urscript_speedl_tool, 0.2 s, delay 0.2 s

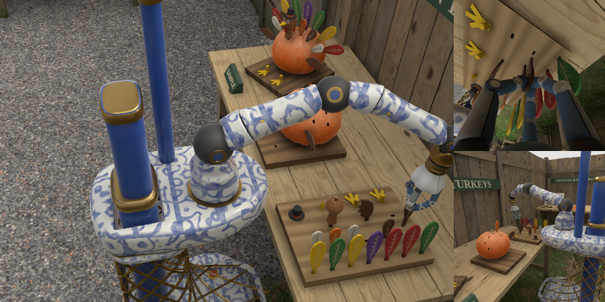R 539 1066 924, -17 99 -3, 22 0 -98, 1, tips 0 -11 145, 5 5 143, -5 5 144. Base. Camera 1230, 0 68 73, 100 0 0

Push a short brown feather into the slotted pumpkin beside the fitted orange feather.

speedl(in_tool([-0.068, -0.169, -0.082, 0.16, 0.12, -0.66]), a=5)
rq_move(222)
set_thumb([0.000, 0.000, 0.000])
set_index([0.000, 0.000, 0.000])
set_middle([-0.005, 0.000, 0.005])
set_base([0.000, 0.000, 0.00])
